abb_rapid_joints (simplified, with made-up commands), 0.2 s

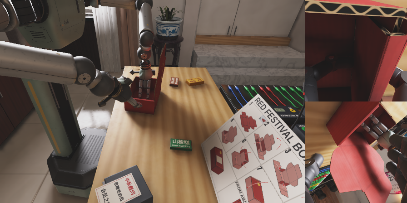R joints 93 80 -117 120 -29 22 0, 446 -205 170, 17 76 -63, -71 53 46, 96, tips 0 -59 145, 23 55 146, 0 55 146, -23 54 147. L joints 86 21 -117 101 -68 -14 78, 465 116 11, 7 10 -99, 3 99 10, 5, tips 0 13 127, 23 -103 128, 0 -9 128, -23 -100 131. Torso joints 733. Base. Camera 619 -817 586, -10 81 -58, 99 15 3
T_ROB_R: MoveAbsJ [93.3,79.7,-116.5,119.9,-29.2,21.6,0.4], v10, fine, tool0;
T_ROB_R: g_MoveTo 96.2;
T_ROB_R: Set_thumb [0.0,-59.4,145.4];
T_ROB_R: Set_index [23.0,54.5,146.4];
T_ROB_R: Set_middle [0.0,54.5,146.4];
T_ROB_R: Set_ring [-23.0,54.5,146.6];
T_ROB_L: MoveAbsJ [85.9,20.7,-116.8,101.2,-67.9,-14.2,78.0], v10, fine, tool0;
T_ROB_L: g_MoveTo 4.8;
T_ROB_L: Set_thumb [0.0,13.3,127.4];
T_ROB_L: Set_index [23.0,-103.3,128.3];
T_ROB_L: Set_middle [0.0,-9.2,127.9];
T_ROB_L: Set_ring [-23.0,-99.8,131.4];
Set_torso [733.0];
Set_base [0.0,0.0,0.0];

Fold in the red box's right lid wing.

T_ROB_R: MoveAbsJ [90.8,83.2,-116.9,119.4,-22.6,22.9,-6.0], v80, fine, tool0;
T_ROB_R: g_MoveTo 89.0;
T_ROB_R: Set_thumb [0.0,-56.4,144.4];
T_ROB_R: Set_index [23.0,50.9,146.5];
T_ROB_R: Set_middle [0.0,51.0,146.4];
T_ROB_R: Set_ring [-23.0,50.9,146.6];
T_ROB_L: MoveAbsJ [85.0,17.8,-118.0,98.5,-69.5,-14.3,78.9], v60, fine, tool0;
T_ROB_L: g_MoveTo 0.0;
T_ROB_L: Set_thumb [0.0,1.5,122.0];
T_ROB_L: Set_index [23.0,-97.5,133.3];
T_ROB_L: Set_middle [0.0,7.5,118.8];
T_ROB_L: Set_ring [-23.0,-92.5,137.1];
Set_torso [732.1];
Set_base [0.1,0.0,0.0];
